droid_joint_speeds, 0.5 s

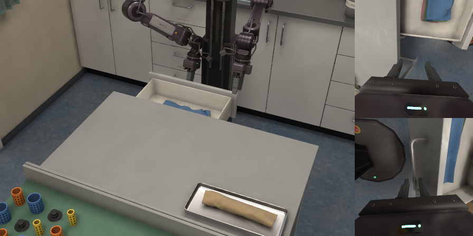R joints 38 16 -140 96 7 -73 41, 135 -66 765, 38 0 -93, 93 0 38, 25. L joints -37 -5 6 127 -7 -72 -91, 331 240 936, 31 0 -95, -95 0 -31, 61. Torso joints 905. Base. Camera 1916 694 2069, -71 -33 -62, -41 91 -1

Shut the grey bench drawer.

[-0.01, 0.00, 0.02, -0.04, -0.01, 0.03, -0.01, 1.00, 0.00, 0.00, 0.00, 0.00, 0.00, 0.00, 0.00, 0.45, 0.000, 0.000, 0.000, 0.000]
